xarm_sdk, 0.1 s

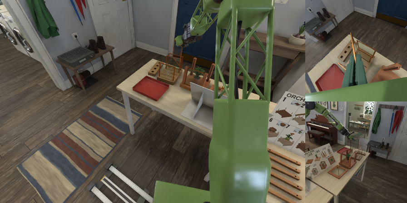R 1054 211 1090, 67 34 -66, 48 -88 3, 2. Base. Camera 19 209 1556, 68 13 -73, 18 -98 0
arm.set_servo_cartesian([1054.2, 211.2, 1090.2, 177.2, -48.7, 30.7])
arm.set_gripper_position(17)
base.move(0.0, 0.0, 0.0)

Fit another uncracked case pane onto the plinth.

arm.set_servo_cartesian([1054.2, 199.6, 1101.8, 177.2, -48.7, 20.8])
arm.set_gripper_position(0)
base.move(0.0, 0.1, 0.0)
